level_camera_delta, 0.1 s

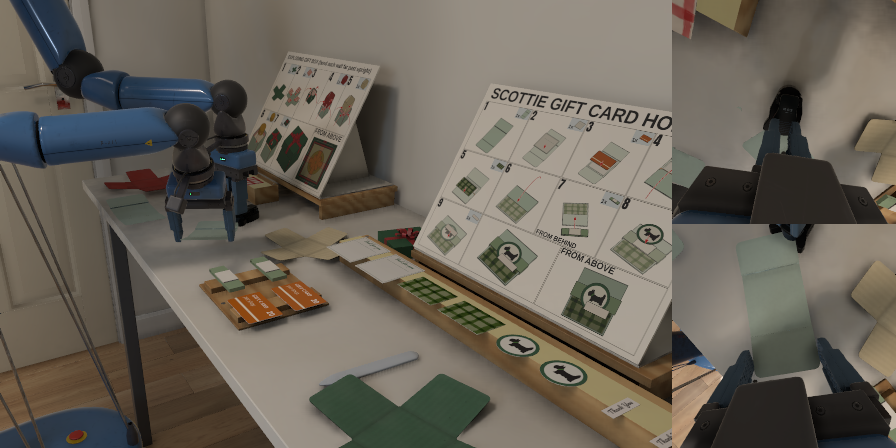R -244 411 1063, -1 94 33, 100 0 2, 85. L -210 417 1228, 1 100 1, 73 0 -69, 14. Base. Camera 452, 0 35 94, 100 1 0

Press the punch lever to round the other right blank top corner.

R500501500500501500497 L500505500498500502500 B500500500
